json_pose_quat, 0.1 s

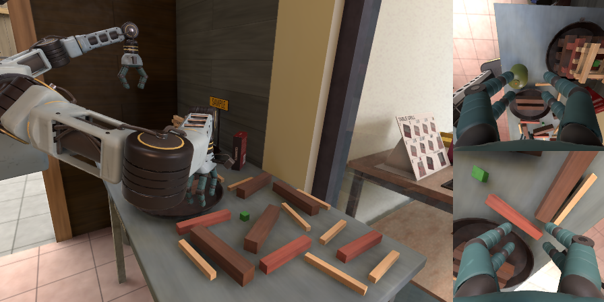R 404 -328 969, 1 0 -100, -93 -36 -1, 49, tips 19 -33 131, 19 33 131, -19 32 131, -19 -32 131. L 572 280 1219, 0 0 -100, 97 -26 0, 45, tips 19 31 131, 19 -30 131, -19 -30 131, -19 31 131. Base. Camera -44 -778 1321, 73 60 -32, 64 -76 5
{"right": {"position": [0.404, -0.328, 0.969], "rotation": [0.002, -0.825, 0.565, -0.002], "gripper": 0.049, "thumb": [0.019, -0.033, 0.131], "index": [0.019, 0.033, 0.131], "middle": [-0.019, 0.032, 0.131], "ring": [-0.019, -0.032, 0.131]}, "left": {"position": [0.572, 0.280, 1.219], "rotation": [0.001, 0.793, 0.609, -0.001], "gripper": 0.045, "thumb": [0.019, 0.031, 0.131], "index": [0.019, -0.030, 0.131], "middle": [-0.019, -0.030, 0.131], "ring": [-0.019, 0.031, 0.131]}, "base": [0.000, 0.000, 0.000]}

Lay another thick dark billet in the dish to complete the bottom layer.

{"right": {"position": [0.385, -0.376, 0.961], "rotation": [-0.001, -0.760, 0.650, -0.002], "index": [0.019, 0.032, 0.131], "ring": [-0.019, -0.033, 0.131]}, "left": {"rotation": [0.001, 0.793, 0.609, 0.000], "gripper": 0.044, "index": [0.019, -0.031, 0.131], "middle": [-0.019, -0.031, 0.131]}}
